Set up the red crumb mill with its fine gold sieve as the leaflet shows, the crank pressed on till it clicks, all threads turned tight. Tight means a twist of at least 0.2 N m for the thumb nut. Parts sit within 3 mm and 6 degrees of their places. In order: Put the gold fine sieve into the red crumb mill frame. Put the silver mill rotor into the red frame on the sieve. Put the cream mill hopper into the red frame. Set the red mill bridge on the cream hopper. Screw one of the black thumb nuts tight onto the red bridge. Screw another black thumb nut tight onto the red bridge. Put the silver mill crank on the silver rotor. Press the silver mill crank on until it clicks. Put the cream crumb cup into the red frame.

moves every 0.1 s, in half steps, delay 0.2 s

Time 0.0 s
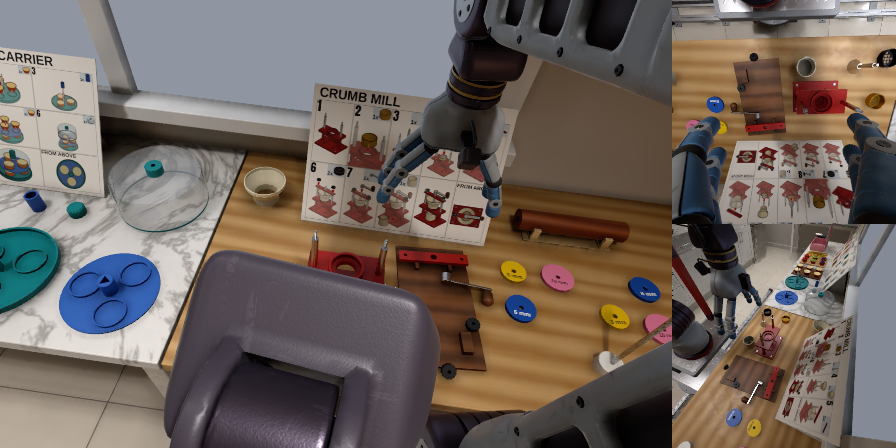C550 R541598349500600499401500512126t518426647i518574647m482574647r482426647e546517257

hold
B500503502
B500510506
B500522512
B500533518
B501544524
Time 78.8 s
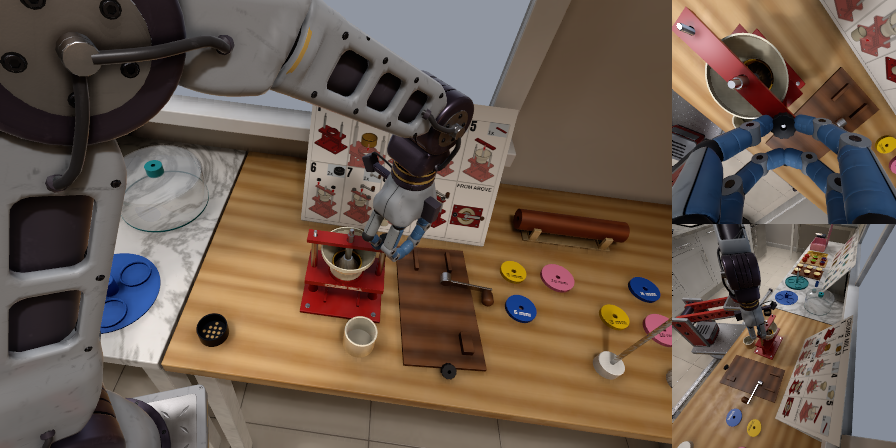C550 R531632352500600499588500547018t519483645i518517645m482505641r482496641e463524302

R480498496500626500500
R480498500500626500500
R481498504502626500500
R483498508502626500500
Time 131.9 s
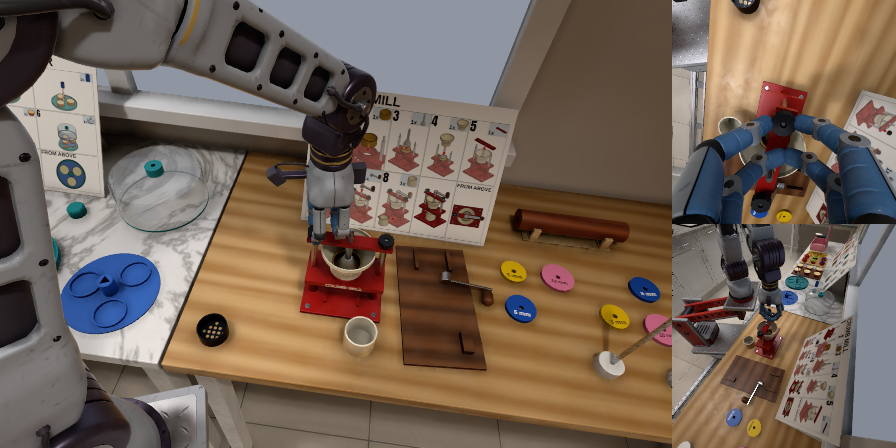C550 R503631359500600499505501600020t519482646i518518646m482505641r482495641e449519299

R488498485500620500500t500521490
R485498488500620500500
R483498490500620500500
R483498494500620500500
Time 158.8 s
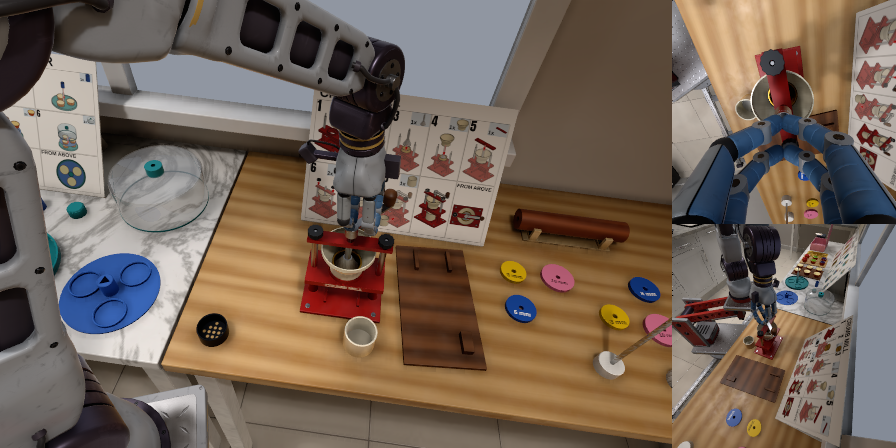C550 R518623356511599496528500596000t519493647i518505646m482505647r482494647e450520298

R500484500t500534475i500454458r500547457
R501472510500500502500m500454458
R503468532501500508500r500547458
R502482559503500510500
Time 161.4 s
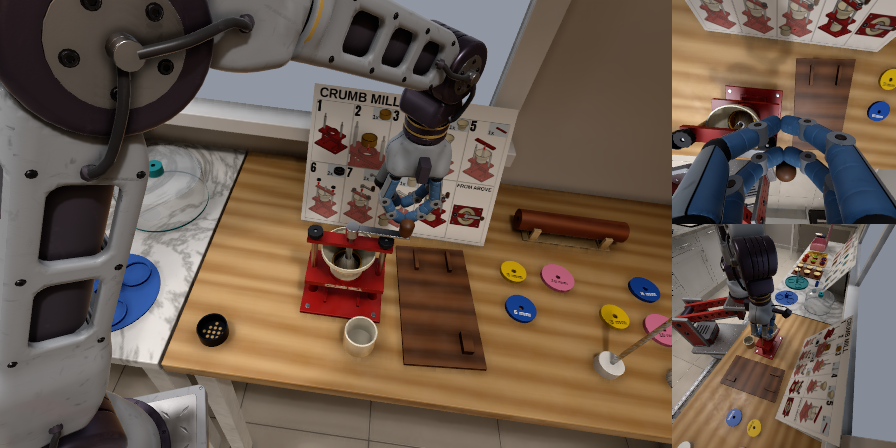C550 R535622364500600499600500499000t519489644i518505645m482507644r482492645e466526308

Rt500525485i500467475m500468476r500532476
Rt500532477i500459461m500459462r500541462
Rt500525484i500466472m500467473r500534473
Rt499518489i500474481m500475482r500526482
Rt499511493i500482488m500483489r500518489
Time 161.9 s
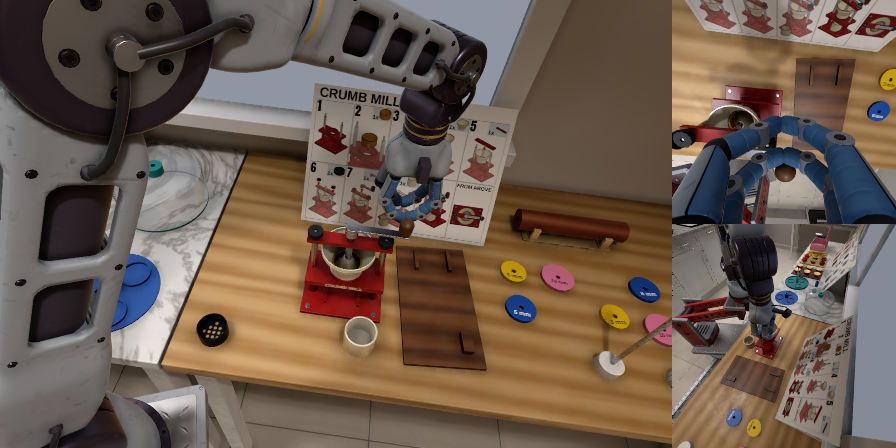C550 R535622364500600499600500499000t519493643i518503643m482504642r482495642e466526308

R500496504t500507495i500487491m500487492r500513492
R500488516t500490501i500507501m500506501r500494501
R500472520502498500500t500467504i500535506m500533506r500468506
R499448510508492503500t500458503i500548505m500546505r500455505
R494438479514488505500t500468502i500540503m500538503r500463503
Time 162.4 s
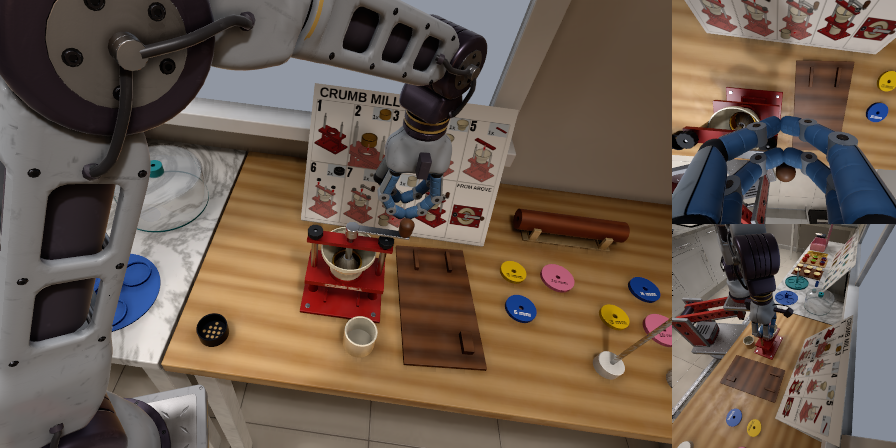C550 R535619366500600499600500500013t518482644i518511645m482512644r482487644e466527308

R485456436517484508500t500487500i500520499m500520499r500481499
R476486403517484506500t500499500i500505499m500505499r500495499
R473508389515486506500t500502500i500499499m500500499r500500499
R473522391514488503500t500502500m500498500r500502500
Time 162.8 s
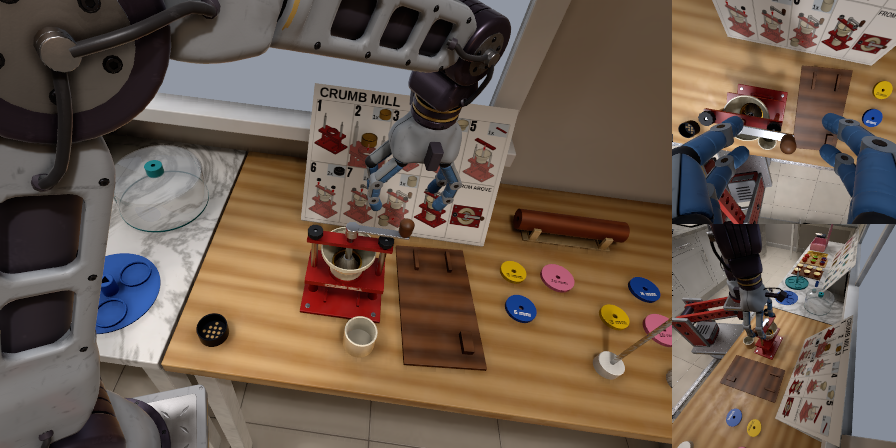C550 R532611356496599510599503510081t518451646i518549648m482549647r482451647e460522298

R475534393514488503500t500502500i500498499m500498500r500502500
R474546399514486503500m500498500r500502500
R479566409516484504500
R484582426518484504500t500501501i500499500r500502500
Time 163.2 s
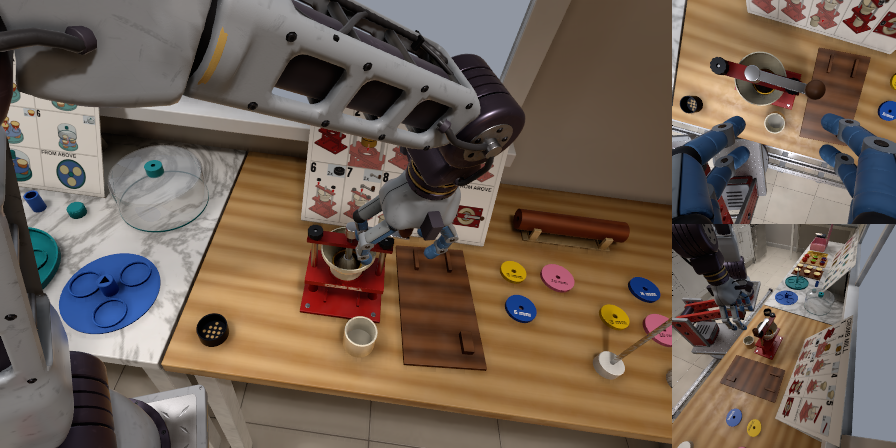C550 R528616337493598519598504518077t518453646i518546647m482547647r482453647e453519289

R487598448518486504500t500501500m500499500
R493608467516486502500t500501500m500499500
R498614484516486502500t500501500i500499500
R501610492514486501500t500501500i500499500m500498500r500501500
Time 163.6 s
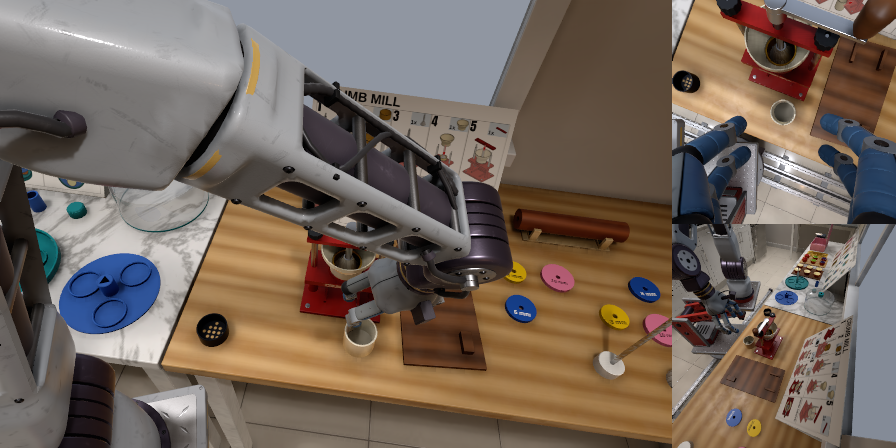C550 R524636323487594531595503530074t518455646i518545647m482546647r482455647e459520285

R500600498512490501500
R500580500510492499500m500499500
R500556500508494499500
R500534500
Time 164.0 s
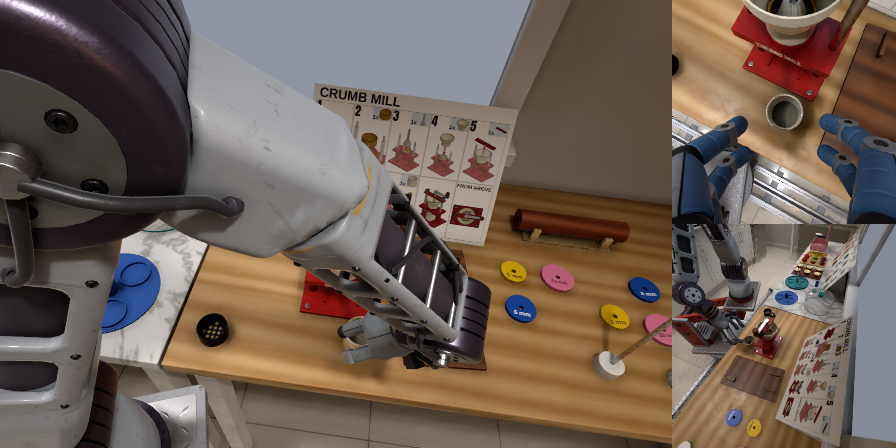C550 R524656323483591539593501537073t518456646i518545647m482544647r482456647e475526287

R500516500
hold
R500500500
hold
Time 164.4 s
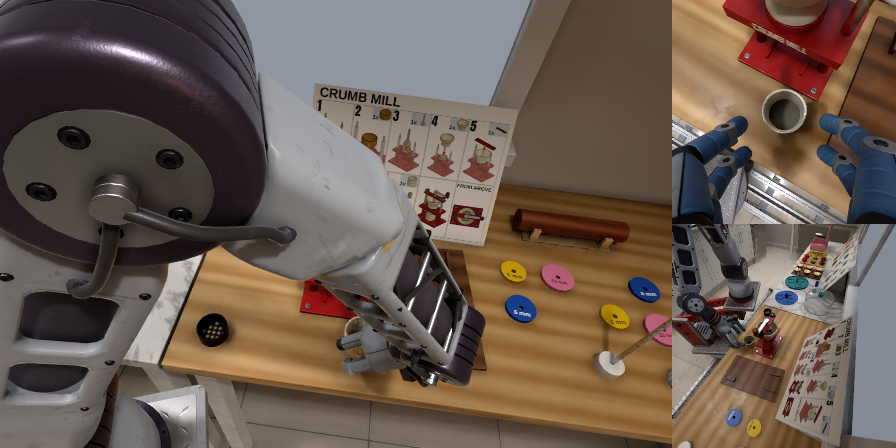C550 R524660323483590540592500539073t518456646i518545647m482544647r482456647e479528287

Rt500501500m500499500r500501500
R500508504t500503500i500496500m500497500r500503500
R497520510502500500500t500509500i500488499m500488499r500512499
R494530515t500501500i500500499m500499500r500501500
R494534517t500501500i500498500m500498500r500502500
R494532515t500498500i500503500m500504500r500497500
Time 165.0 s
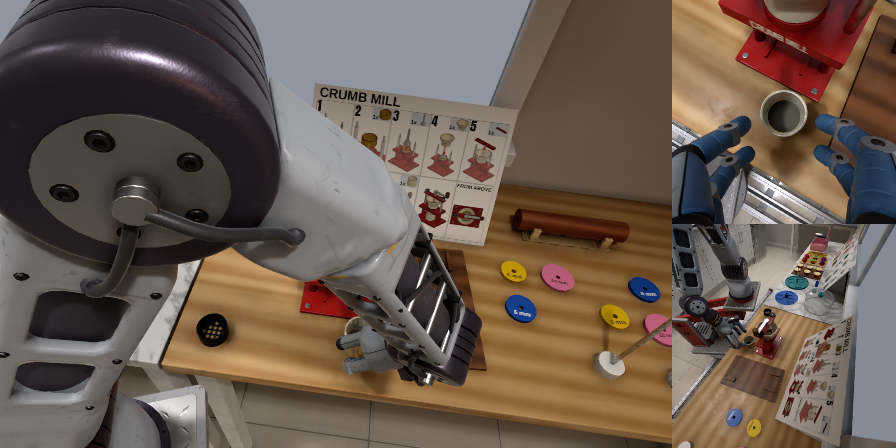C550 R523664324483590541592500539060t518461646i518538646m482537646r482462646e482529288

R495528512t500499500m500502500
R497516508i500501500
Rr500499500
hold
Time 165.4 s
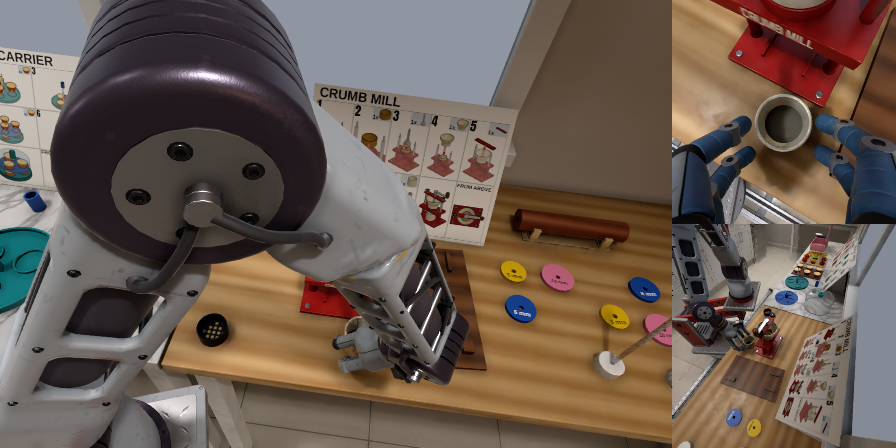C550 R523669327483590541592500539065t518459646i518540646m482541646r482460646e485532291

hold
Rt500503500i500497500m500497500r500503500
Rt500506500i500494500m500494500r500506500
Rt500509500i500490500m500490500r500510500
Rt500505500i500495500m500495500r500505500
Rt500499500i500499500m500495500r500505500
Rt500503500i500496500
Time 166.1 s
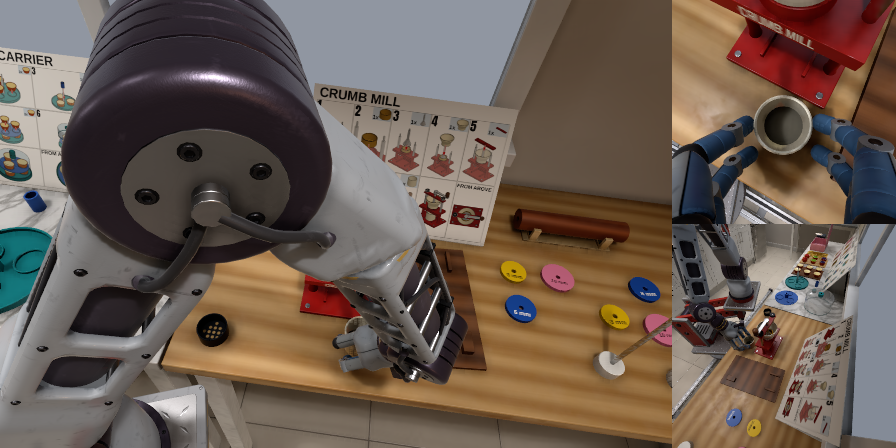C550 R523669327483590541592500539054t518465647i518535647m482534646r482466647e485532291

Rt500509499i500488498m500489498r500511498
Rt500515497i500480495m500483495r500517495
Rt500515496i500478494m500483495r500518495
Rt500518496i500476494m500486496r500514496
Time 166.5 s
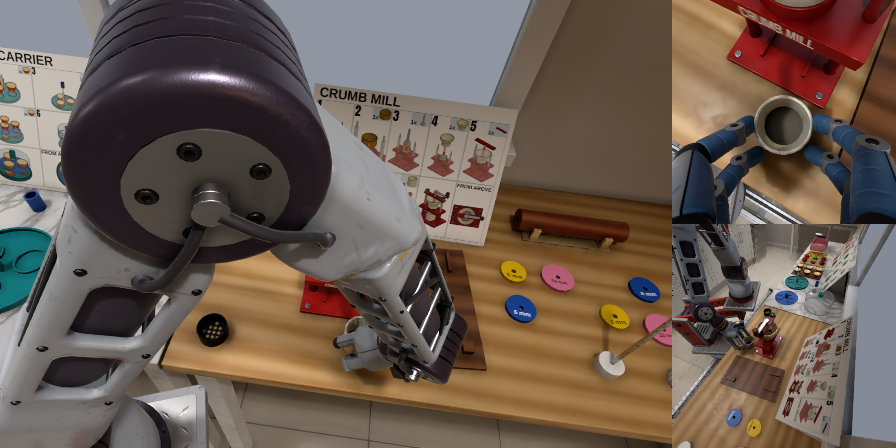C550 R523669327483590541592500539052t518466647i518534647m482524645r482476645e485532291

hold
Rt500515497i500479496m500499501r500501501
Rt500511498i500483497m500506503r500496502
Rt500508499i500488498m500511504r500491503
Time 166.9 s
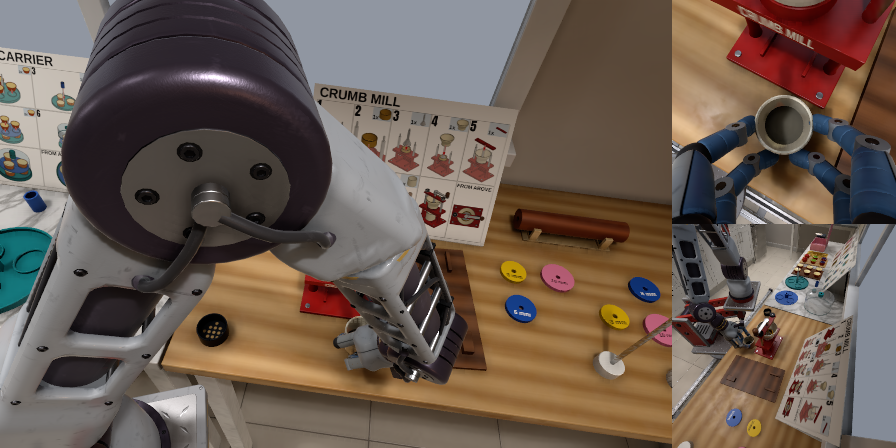C550 R523669327483590541592500539051t519467646i518534647m482512642r482487642e485532291

R500490496t500506499i500490498m500512503r500490502
R503478488t500505499i500492499m500509502r500491502
R499466486500506500500t500506499i500491499m500504501r500496501
R489462487498518500500t500510498i500485497m500496499r500503499
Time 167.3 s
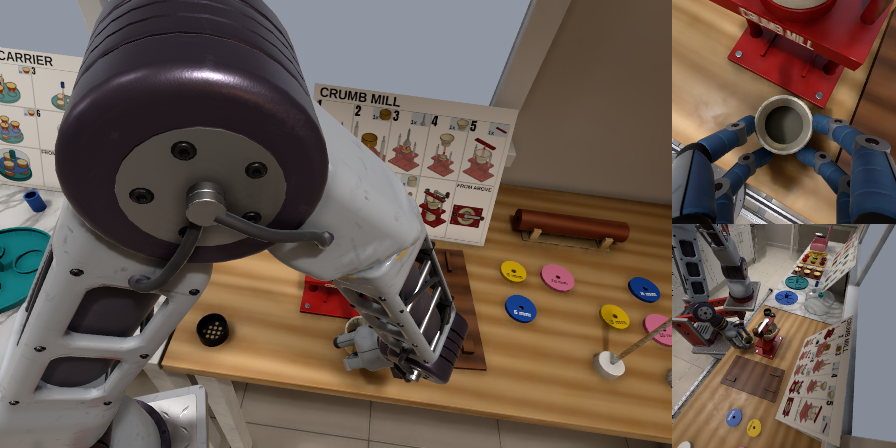C550 R523667326483590541592500539052t519466647i518534647m482524645r482477645e484531290

R462472496498544500500t500515497i500478495m500488497r500511497
R439488508498568500500t500517496i500475494m500486495r500514496
R437502524500568500500i500477494m500491497r500509497
R454508535502550500500t500513497i500481496m500501500r500500501
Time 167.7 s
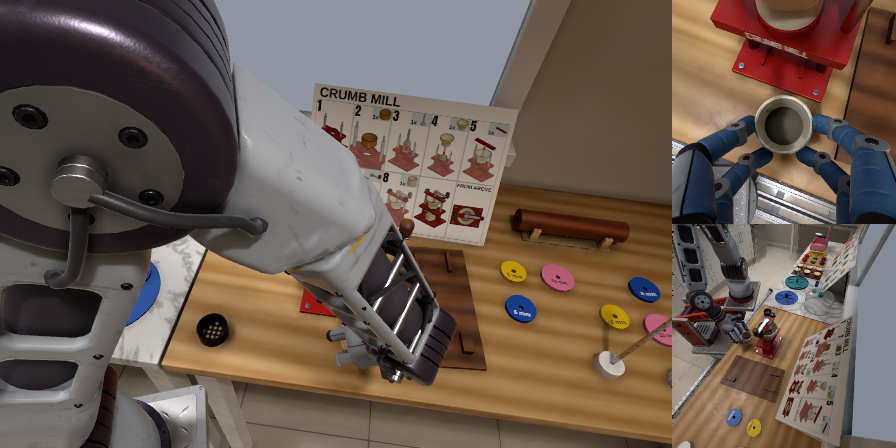C550 R517662326495590543599500512051t519467647i518534647m482515643r482485643e472524288

R476510538502528500500t500510498i500486497m500508503r500492502
R490510533t500508499i500489498m500510503r500490503
R500506522t500506499i500491499m500509503r500491502
Ri500491499m500507501r500494501
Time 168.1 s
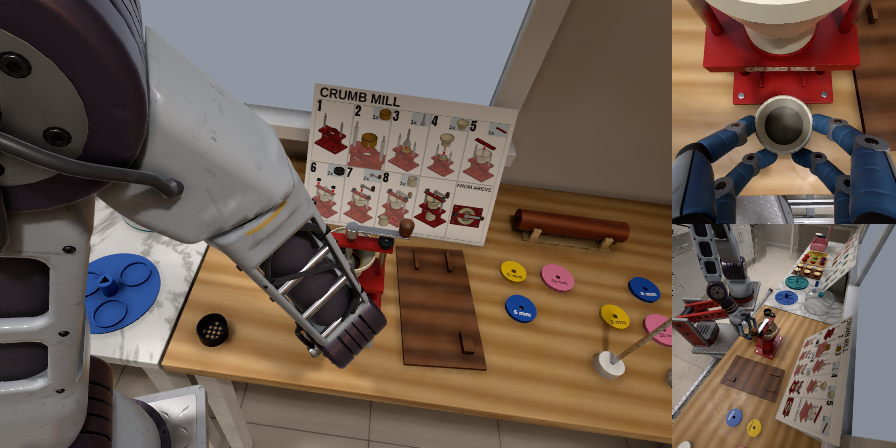C550 R510664332505590543599500487052t519466647i518534647m482519644r482481644e467523291

Rt500508498i500489498m500502500r500499500
Rt500512497i500483496m500494498r500506498
Rt500516496i500476494m500487496r500513496
R502500504t500517496i500475493m500487496r500513496
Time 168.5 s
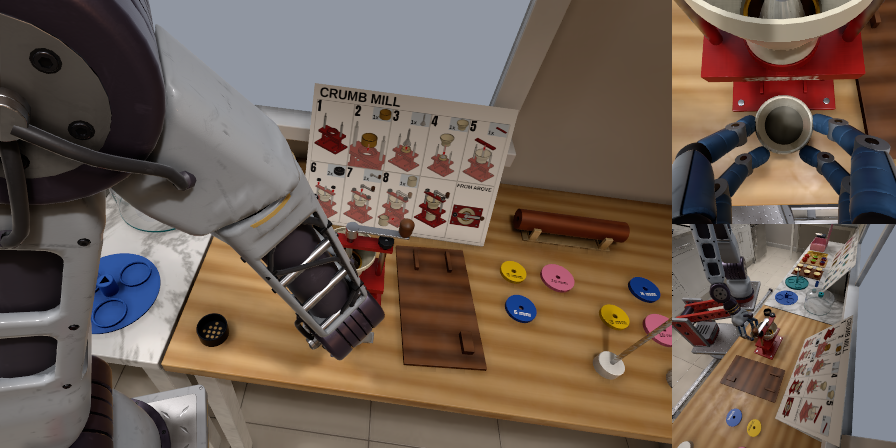C550 R511664333505590543599500488052t519467647i518534647m482523645r482478645e467523292

R501504512t500515496i500477494m500494498r500506498
R502508522t500512497i500482496m500503501r500497501
R503510532t500509498i500486497m500509503r500492503
R504508537t500507499i500489498m500510503r500490503
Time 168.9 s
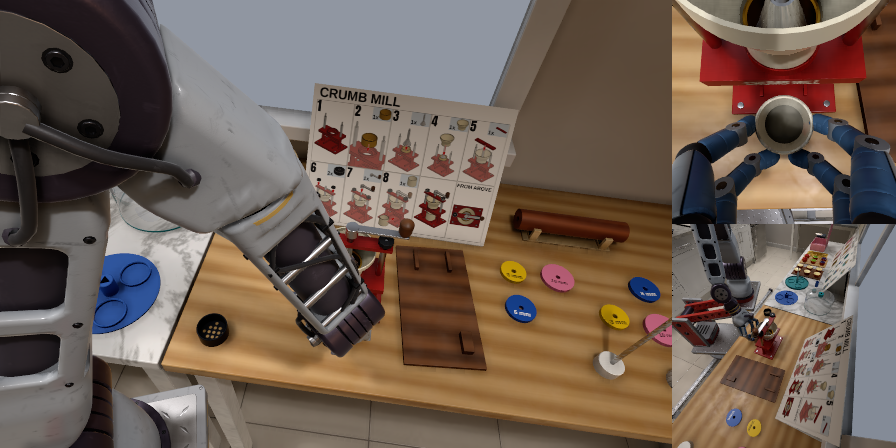C550 R511665336505590543599500488051t519467646i518534647m482513642r482487642e468524293

R503504530t500506500i500490499m500509503r500491503
R504500521500500500500t500508499i500488498m500504501r500497501
R501500510t500512498i500483497m500496499r500504499
Rt500515497i500479495m500491497r500510497
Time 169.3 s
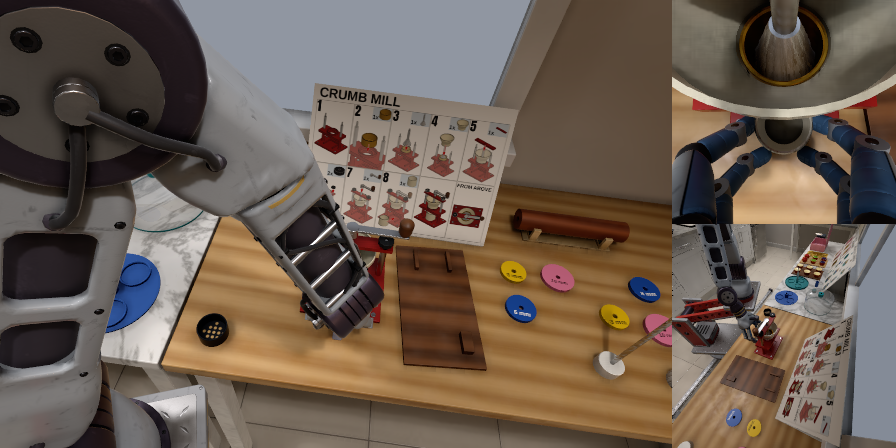C550 R512666342505590543599500488052t519466647i518534647m482523645r482477646e470525297

R500500500t500514497
Rt500511498i500484497m500499500r500501500
Rt500508498i500488498m500507502r500493502
R500502500t500506499i500491499m500509503r500490503
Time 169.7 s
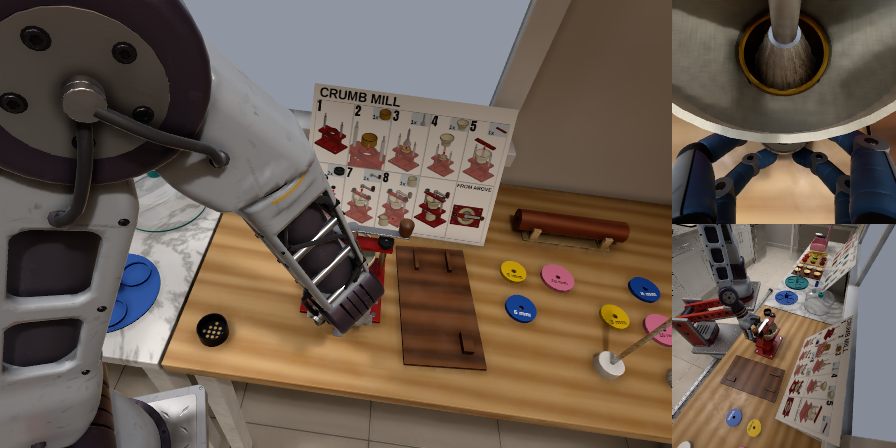C550 R512666342505590543599500488051t519467647i518534647m482515643r482485643e470525297

R500506500t500505499i500492499m500508502r500491502
R500508500t500506499r500496501
R500508500t500509498i500487497m500498499r500502499
R500500500t500513497i501481495m500491497r500509497
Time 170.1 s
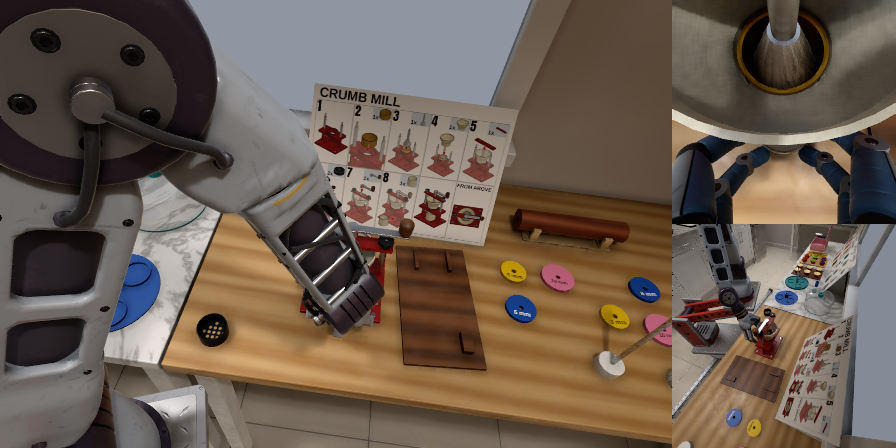C550 R512667342505590543599500488052t519466647i518534647m482525646r482475646e471526297

Rt500517496i501476494m500486496r500514495
hold
R500500500m500494498r500506498
Rm500498500r500502500
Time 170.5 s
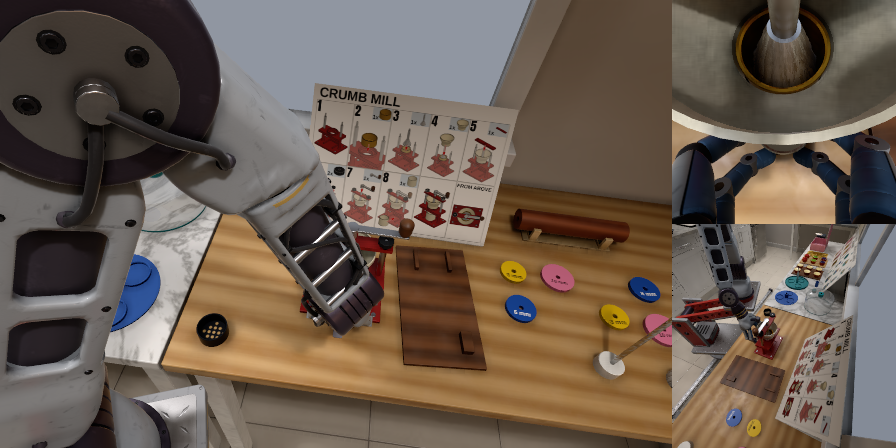C550 R512667342505590543599500488051t519467647i518534647m482513642r482486642e471526297

hold
Ri501478495m500501501
Rt500508499i500489498r500501500
Rt500499500i500500501m500500499r500500499
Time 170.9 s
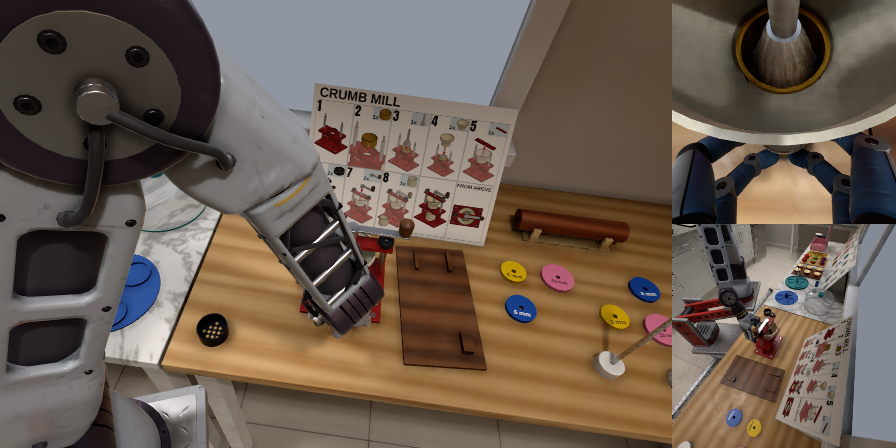C550 R512667342505590543599500488051t519467647i518534647m482512642r482487642e471525297

Ri500501500m500501500r500499500
Rt500499500
Ri500500499m500502500r500498500
Rt500499500i500501500m500502500r500497500
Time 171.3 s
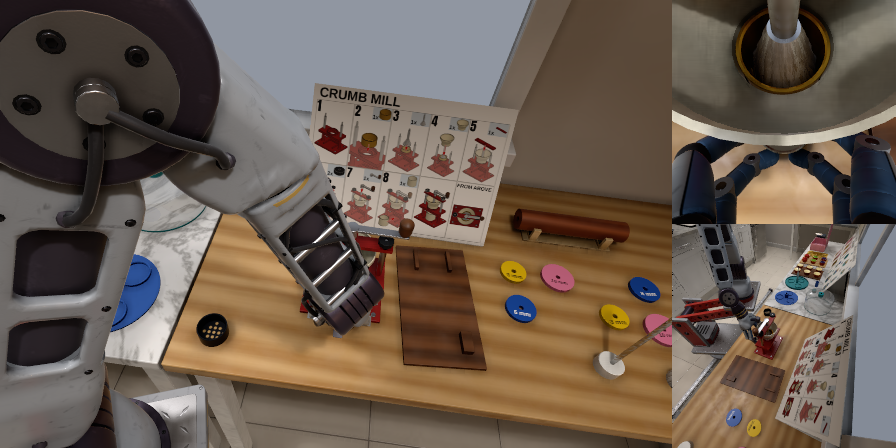C550 R512667342505590543599500488055t519465647i518536647m482513642r482486642e471525297

Rt500495500i500505500m500507501r500493501
Rt500492500i500508500m500517503r500483503
Rt500494500i500506500m500521504r500480504
Rt500498500i500502500m500518503r500483503
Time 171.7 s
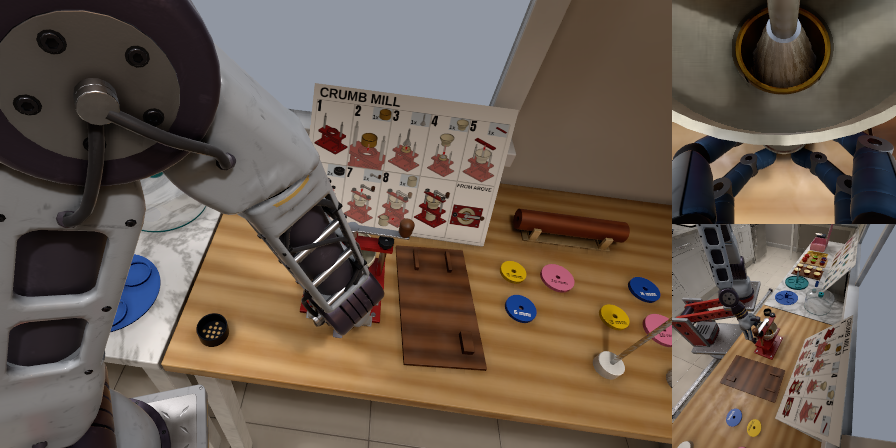C550 R512667342505590543599500488063t519460647i518540647m482520643r482479643e471525297

Rt500502500i500499500m500511502
Rt500503500i500498500r500495501
Ri500497499m500503500
Ri500497500
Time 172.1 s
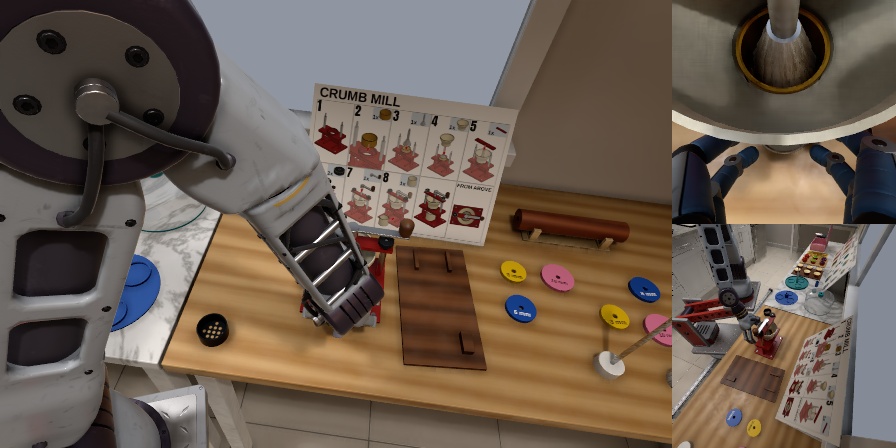C550 R512667342505590543599500488065t519460647i518541647m482538647r482462647e471525297

Rr500499500
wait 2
R499504488502502500500t500502500i500498500m500498500r500502500
R499506476504502498500t500506500i500495500m500494500r500506500
R495508467506500499500t500509500i500491500m500491500r500509500
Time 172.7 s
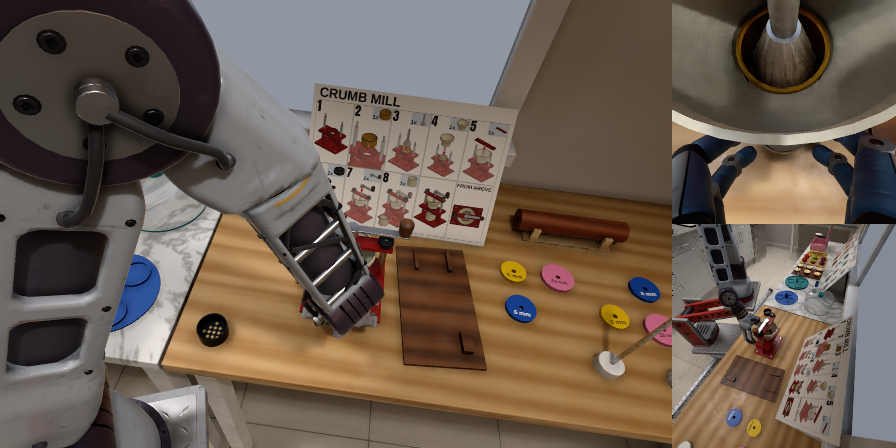C550 R512667342505590543599500488062t519461647i518539647m482539646r482461647e471526297

R495508469506500499500t500511500i500489500m500489500r500511500
R497508476506500501500t500511500i500488500m500488500r500512500
R498504482506500499500t500511500i500488500m500488500r500512500
R499502486506500499500t500504499i500496499m500496499r500505499
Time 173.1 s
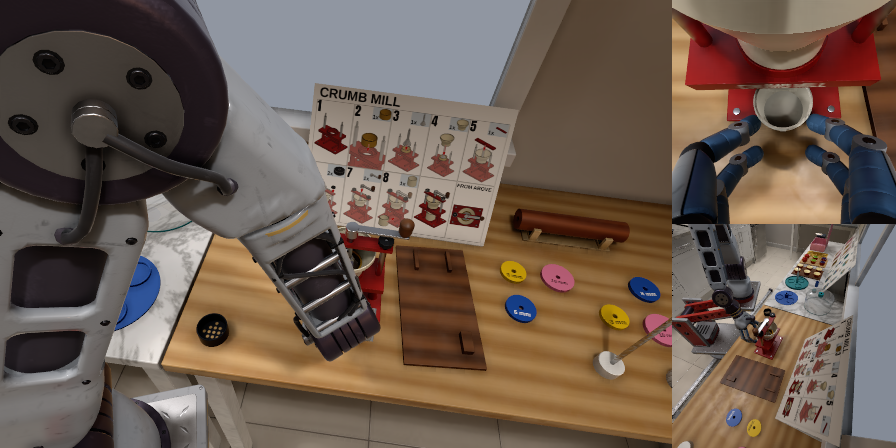C550 R511669336506588547599500487039t519473647i518528647m482527647r482472647e473526294

R499502488506500499500t500508498i500489497m500490498r500511497
Rt500503500i500498500m500498500r500503500
Rt500502500i500497500m500498500r500503500
Rt500507498i500491497m500491497r500509497
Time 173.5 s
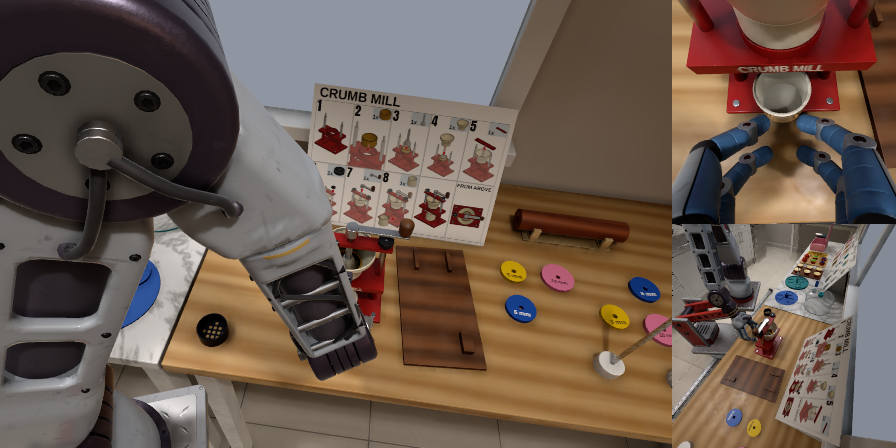C550 R511669334507586551599500487020t519482646i518518645m482518645r482483645e475526292

Rt500500501i500500501m500501501r500499501
Rt500498501i500502501m500502501r500497501
R500500502502500500500m500505502
R499502506
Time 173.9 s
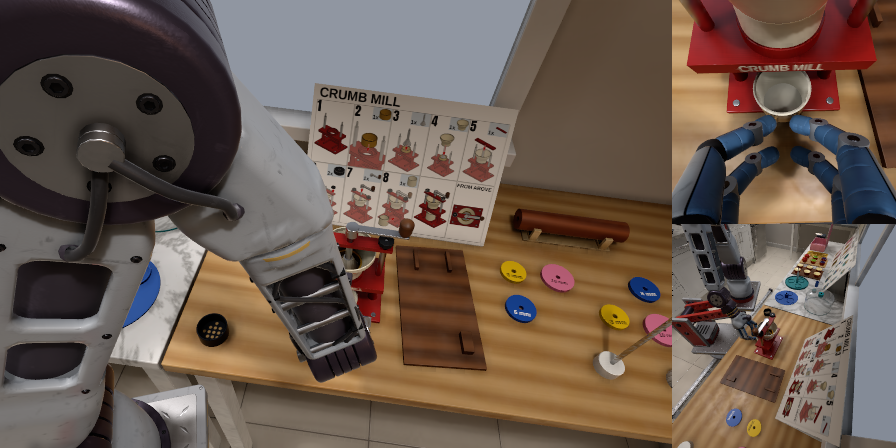C550 R511669334507586551599500487018t519483647i518516646m482517646r482484646e475526292

R501502508504500500500
R501502512506500499500
R503502512506500499500
R501502512504500498500
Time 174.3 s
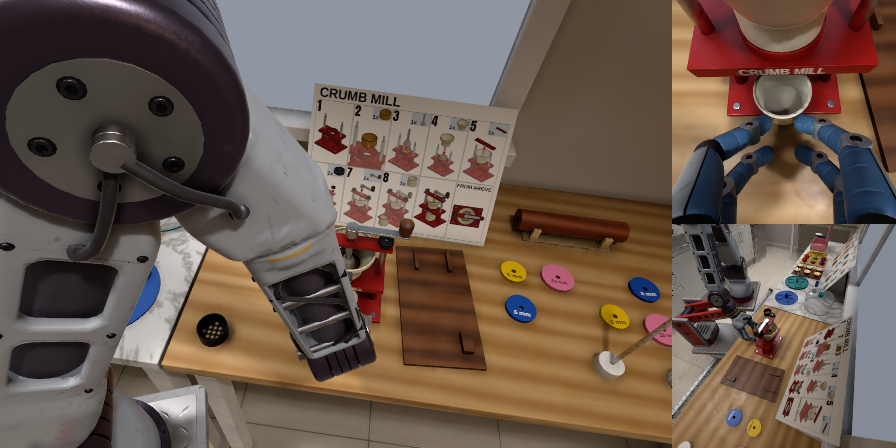C550 R511669335507585553599500487022t519481647i518519646m482519646r482481646e476527292

R503502510504500500500
R501502512506500501500
R503502512506500499500
R501502512506500499500
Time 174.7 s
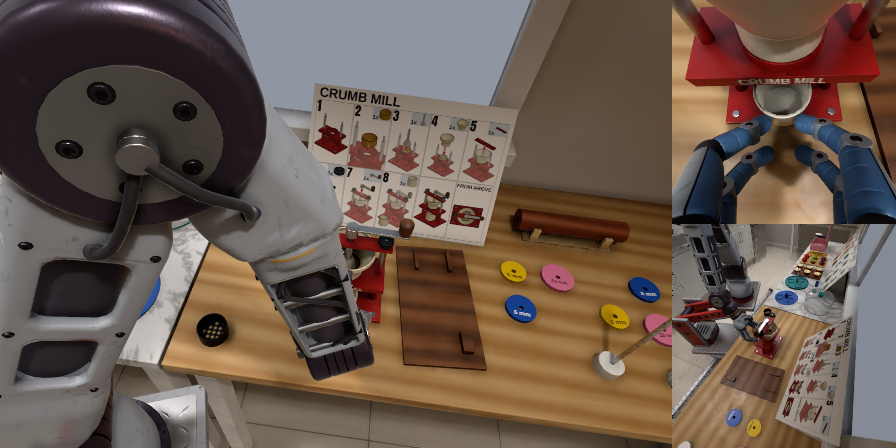C550 R511670337507583555599500487022t519481647i518519646m482519646r482481646e477528293

R501502510
R501502512504500500500
R501500512506500499500
R501502512506500499500
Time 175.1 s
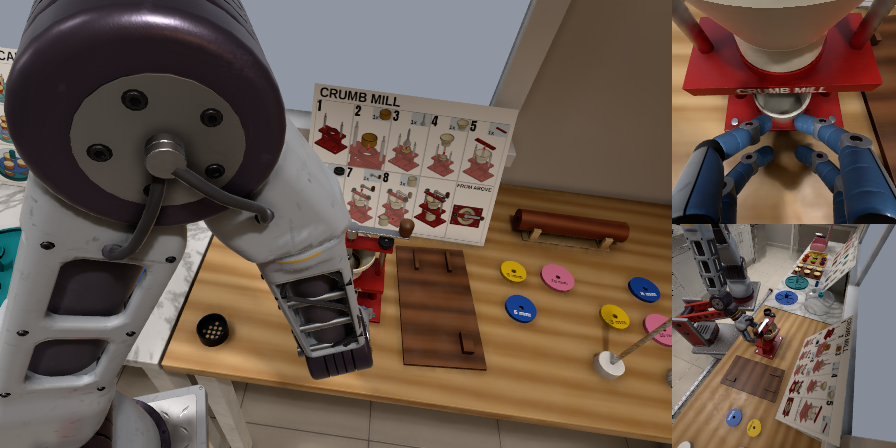C550 R512670340507581558599500487022t519481647i518519646m482519646r482481646e480529294

R501502510504500498500
R503502512504500500500
R503500510504500500500
R501502510
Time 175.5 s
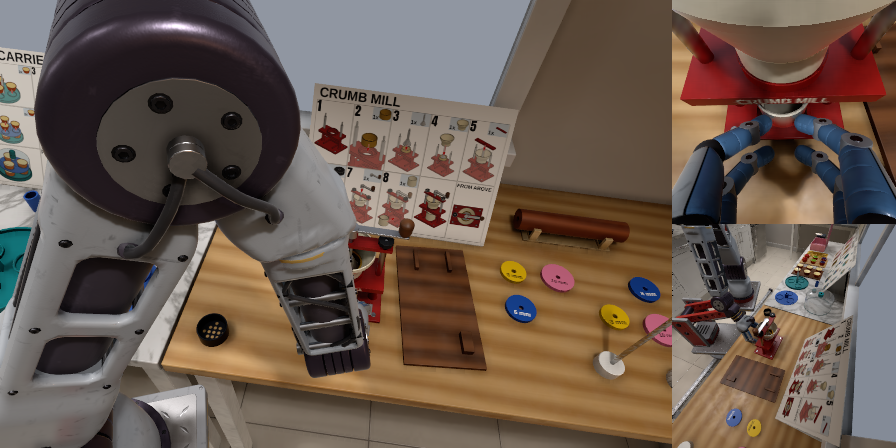C550 R512670343508579561599500487022t519481647i518519646m482519646r482481646e481530295

R501500510
R501500510
R501500510
R501500510
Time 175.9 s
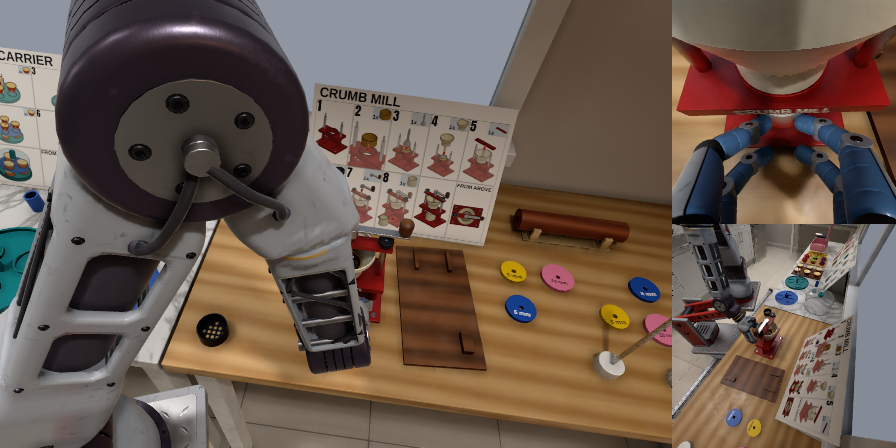C550 R512670345508578562599500487022t519481647i518519646m482519646r482481646e482531297

hold
R500500500
hold
hold
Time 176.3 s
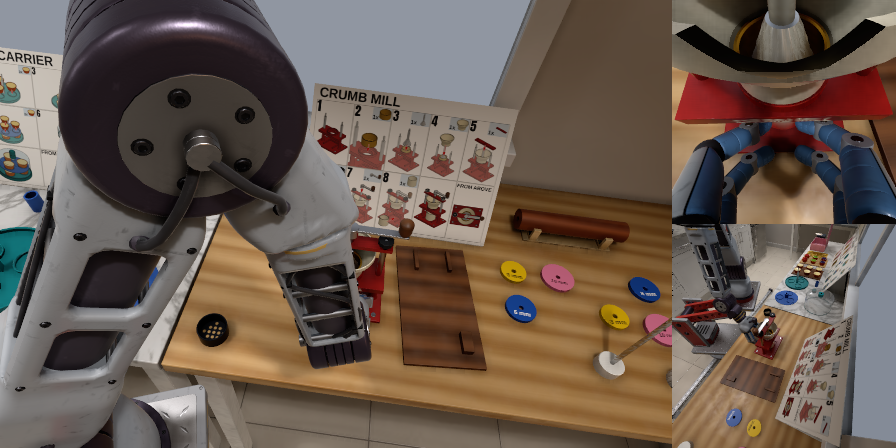C550 R512670346508578562599500487023t519480647i518520647m482519646r482481646e481531297

Rt499501499
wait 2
R499498490496500500500t500498500i500501500m500502500r500498500
R496494477490500501500t500494500i500505500m500506500r500494500
R494488463482500502500t501491500i500508500m500509500r500491500
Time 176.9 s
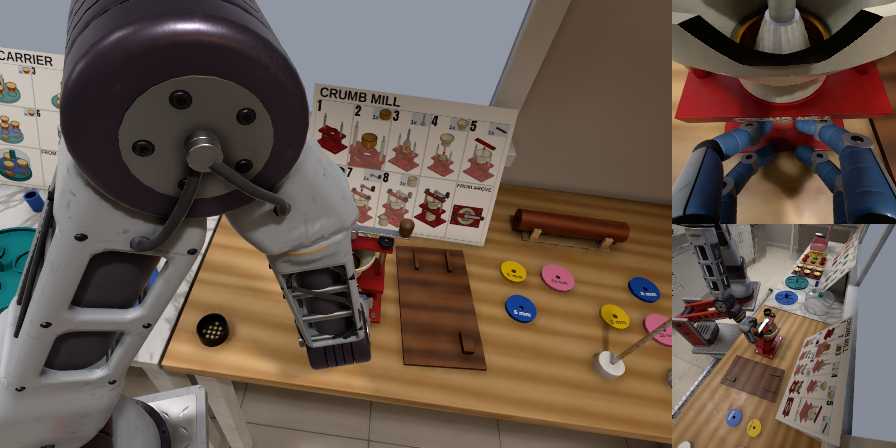C550 R512670345508579561599500487023t518481646i518520647m482519646r482481647e481530297

R495486455476500503500t500490500i500511500m500511500r500489500
R495476453474500503500t500489500i500512500m500511500r500488500
R495466455474500503500t500491500i500509500m500509500r500491500
R494450457478500502500
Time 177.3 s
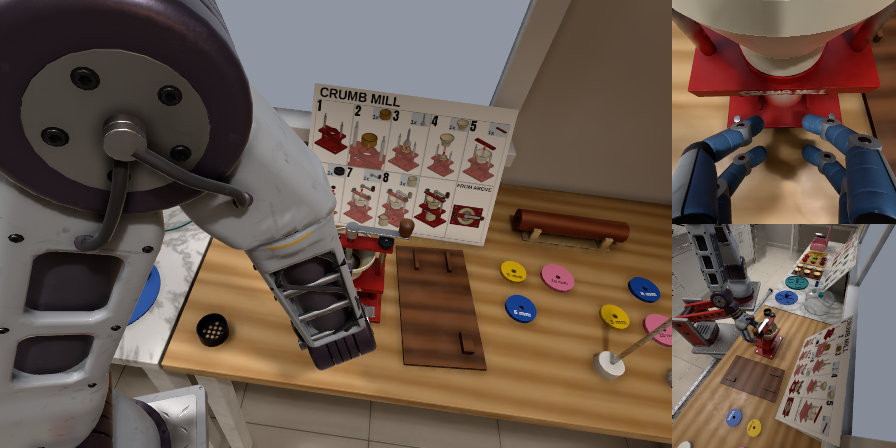C550 R511667336506587549599500487045t518469646i518530647m482530646r482470647e473526293

R496438459482500502500
R496434465486500503500
R497440472488502503500i500501500
R496454479490502503500
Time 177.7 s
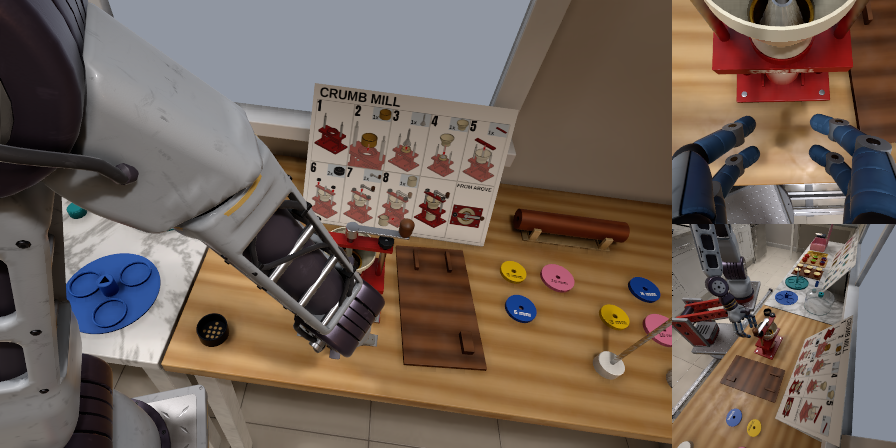C550 R510656328505592538599499487055t518464646i518535647m482535646r482465647e457519287

R497470486494500501500
R499486494
R500496498498500500500
hold
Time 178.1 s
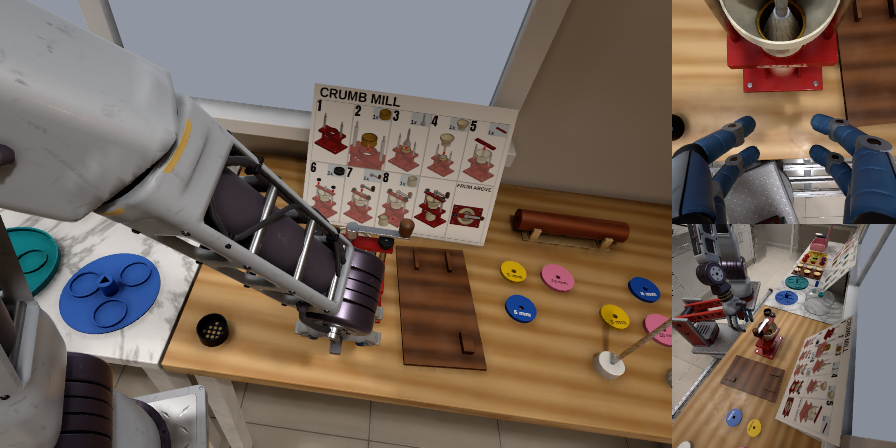C550 R510649325505594533599499487056t518464646i518536647m482536646r482465647e449518284

hold
R500500500
hold
hold
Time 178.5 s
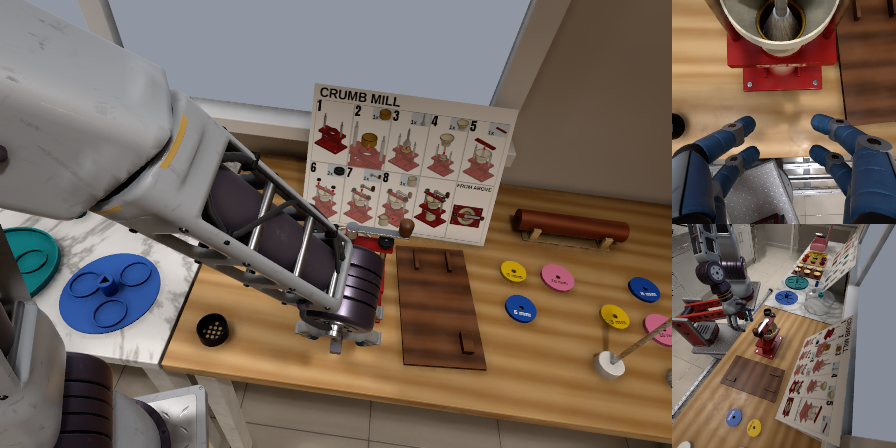C550 R510649325505594533599499487056t518464646i518536647m482536646r482465647e449518284

hold
hold
hold
hold
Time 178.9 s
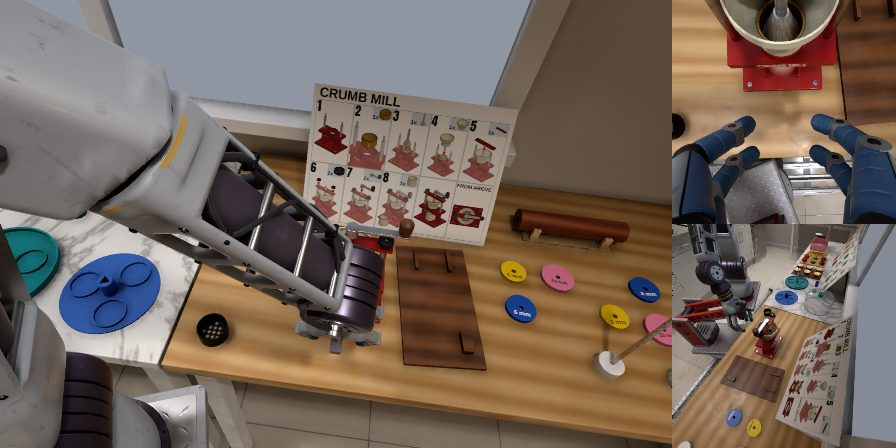C550 R510649325505594533599499487056t518464646i518536647m482536646r482465647e449518284

hold
hold
hold
hold
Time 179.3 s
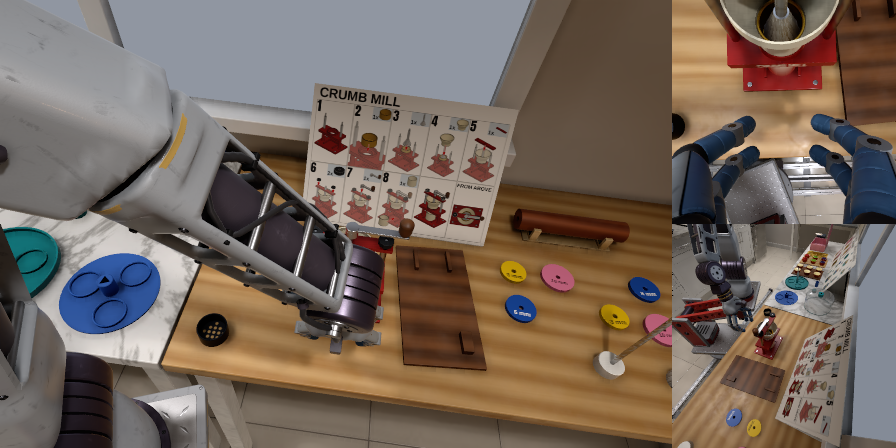C550 R510649325505594533599499487056t518464646i518536647m482536646r482465647e449518284

done
